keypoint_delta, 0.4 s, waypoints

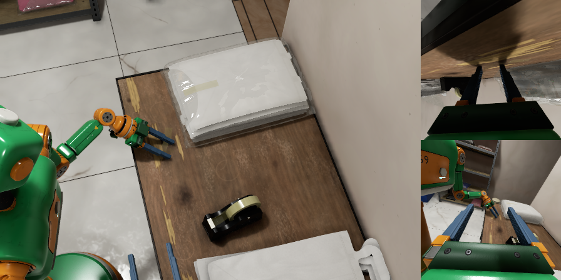R -95 1285 371, -25 7 97, 95 -16 26, 80. L -77 1553 782, 80 59 -14, 18 0 98, 40. Camera 1567, 3 89 46, 100 -3 0

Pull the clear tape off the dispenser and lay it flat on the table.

R500500500499500500499500500 L469497436499502499499503499
